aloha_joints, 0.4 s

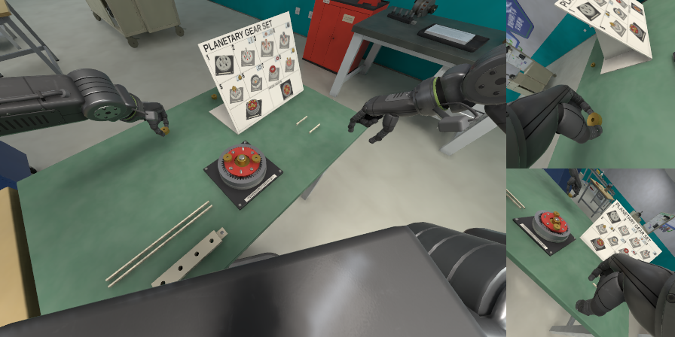R joints 125 106 -102 133 101 -74 -6, 352 -340 182, 1 0 -100, 82 58 1, 25, tips 12 13 105, 12 66 106, 5 36 62, -9 33 55, -18 33 50. L joints 117 48 -123 111 71 -47 56, 549 167 115, 0 1 -100, -96 28 0, 10, tips 13 -24 104, 12 -57 105, 5 -38 53, -8 -36 47, -18 -35 43. Torso joints 644. Base. Head -13 57. Camera 121 -16 481, 53 -12 -84, -22 -98 0
[2.047, 0.833, -2.148, 1.935, 1.242, -0.827, 0.974, 0.13, 0.013, -0.024, 0.104, 0.012, -0.057, 0.105, 0.005, -0.038, 0.053, -0.008, -0.036, 0.047, -0.018, -0.035, 0.043, 2.177, 1.845, -1.787, 2.315, 1.769, -1.299, -0.098, 0.31, 0.012, 0.013, 0.105, 0.012, 0.066, 0.106, 0.005, 0.036, 0.062, -0.009, 0.033, 0.055, -0.018, 0.033, 0.050, 0.644, 0.000, 0.000, 0.000, -0.218, 0.993]

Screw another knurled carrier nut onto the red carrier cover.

[2.057, 0.628, -2.076, 2.184, 1.085, -1.083, 1.559, 0.00, 0.014, -0.038, 0.100, 0.015, -0.042, 0.101, 0.005, -0.038, 0.053, -0.008, -0.036, 0.047, -0.018, -0.035, 0.043, 2.177, 1.846, -1.788, 2.315, 1.769, -1.298, -0.098, 0.31, 0.013, 0.013, 0.105, 0.012, 0.066, 0.106, 0.005, 0.037, 0.062, -0.009, 0.033, 0.055, -0.018, 0.033, 0.050, 0.644, 0.000, 0.000, 0.000, -0.215, 0.992]
